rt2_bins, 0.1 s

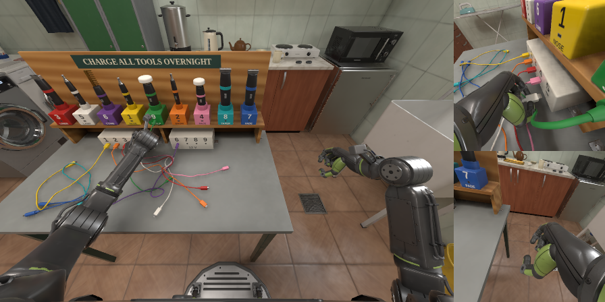R 448 -338 114, 17 43 -89, 96 -28 5, 17, tips 17 25 107, 17 69 107, 6 44 74, -10 40 66, -21 39 60. L 608 402 34, 48 5 -87, 6 -100 -3, 6, tips 17 -32 107, 18 -60 110, 6 -45 62, -10 -44 55, -22 -42 50. Base. Head 0 46. Camera 103 0 556, 69 0 -72, 0 -100 0

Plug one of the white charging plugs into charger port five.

0 128 128 128 128 128 128 209 128 128 128 128 128 128 128 128 128 128 128 128 128 128 128 132 128 129 128 126 128 255 128 128 128 128 128 128 128 128 128 128 128 128 128 128 128 128 128 128 128 128
